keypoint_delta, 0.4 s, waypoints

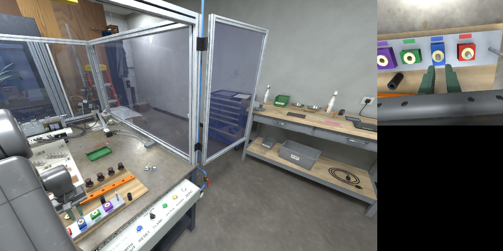R -497 628 405, 0 100 0, -67 0 -74, 18. Base. Camera 707, 0 42 91, 100 0 0

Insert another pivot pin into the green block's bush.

R371499593506501505496501494 B500500500
